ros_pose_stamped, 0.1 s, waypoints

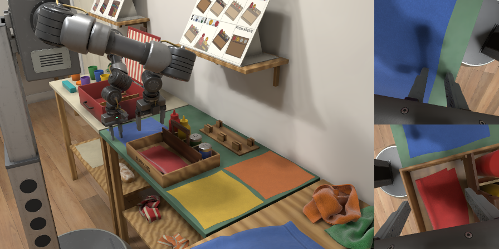R 391 -82 152, -3 20 -98, 99 14 0, 97. L 291 143 14, 0 0 -100, -99 -14 0, 30. Base. Camera -45 -1450 842, 36 82 -44, 91 -42 -3
right_pose: {position: {x: 0.3906, y: -0.0825, z: 0.1525}, orientation: {x: -0.653, y: -0.750, z: -0.068, w: 0.076}}
right_gripper: {position: 0.0970}
left_pose: {position: {x: 0.2910, y: 0.1428, z: 0.0141}, orientation: {x: 0.756, y: -0.654, z: -0.001, w: 0.001}}
left_gripper: {position: 0.0299}
base: {forward: 0.0000, left: 0.0000, turn_left: 0.000}

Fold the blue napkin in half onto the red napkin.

right_pose: {position: {x: 0.3923, y: -0.0668, z: 0.1525}, orientation: {x: -0.653, y: -0.751, z: -0.068, w: 0.075}}
right_gripper: {position: 0.0940}
left_pose: {position: {x: 0.2931, y: 0.1474, z: 0.0241}, orientation: {x: 0.756, y: -0.654, z: -0.003, w: 0.002}}
base: {forward: 0.0001, left: 0.0000, turn_left: -0.001}
